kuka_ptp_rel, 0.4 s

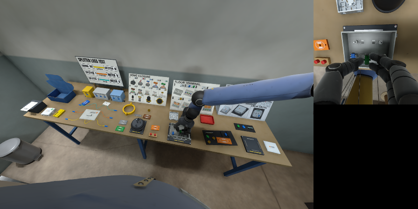R joints 92 26 -120 118 -56 -11 -96, 581 -28 86, -1 13 -99, 6 -99 -13, 14, tips 0 -17 176, 15 19 178, -15 20 178. Torso joints 882. Base. Camera 133 20 846, 64 22 -74, 32 -95 0

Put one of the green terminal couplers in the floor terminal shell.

PTP_REL {A1 -1.26, A2 -1.64, A3 -0.35, A4 -1.08, A5 0.46, A6 -0.56, A7 -1.99}
GRIP(10.2)
